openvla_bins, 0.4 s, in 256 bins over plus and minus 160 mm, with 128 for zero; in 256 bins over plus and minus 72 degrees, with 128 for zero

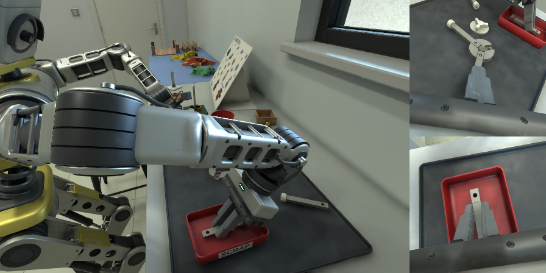R 32 186 427, -53 80 30, -30 -50 81, 13. L -16 32 625, 60 77 -23, -72 39 -57, 0. Base. Camera 414, -4 -84 -53

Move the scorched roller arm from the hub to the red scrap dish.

127 129 129 128 128 128 74 128 128 128 128 128 128 0 128 128 128
